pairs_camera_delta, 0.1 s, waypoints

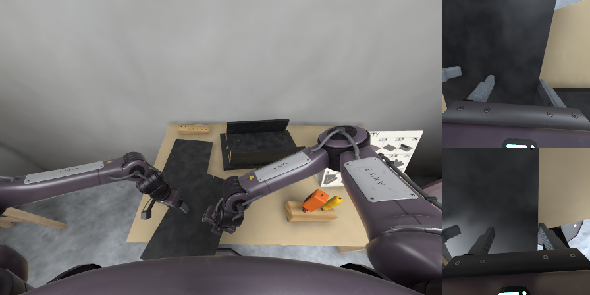R -25 307 595, -24 55 80, 91 42 -2, 84. L -188 256 632, 24 69 68, -91 -9 40, 84. Base. Head 0 50. Camera 1503, 0 -64 -77

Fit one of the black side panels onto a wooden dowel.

R: position x=-14 y=-9 z=-1 rotation rx=+1.2 ry=-2.1 rz=+2.3 grip=-3 | L: position x=+15 y=+2 z=-6 rotation rx=-0.6 ry=+2.9 rz=-1.5 grip=-4 | base forward=-1 left=+0 turn_left=-0.2 | head pan=-0.2 tilt=+0.2
